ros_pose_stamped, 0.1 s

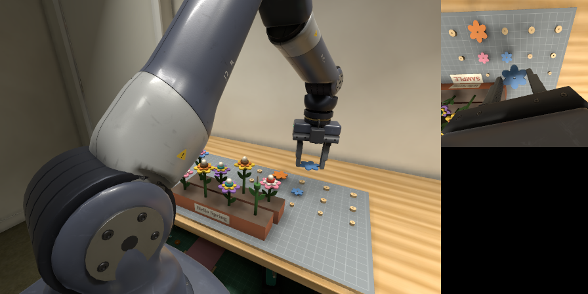R 567 -131 135, 0 0 -100, 26 -97 0, 52. Base. Camera -31 -192 421, 79 47 -39, 50 -86 -1
pose: {position: {x: 0.5674, y: -0.1314, z: 0.1351}, orientation: {x: 0.992, y: 0.129, z: 0.001, w: 0.000}}
gripper: {position: 0.0520}
base: {forward: 0.0000, left: 0.0000, turn_left: 0.000}

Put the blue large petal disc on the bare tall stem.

pose: {position: {x: 0.5264, y: -0.1078, z: 0.1545}, orientation: {x: 0.992, y: 0.129, z: -0.002, w: -0.001}}
gripper: {position: 0.0459}
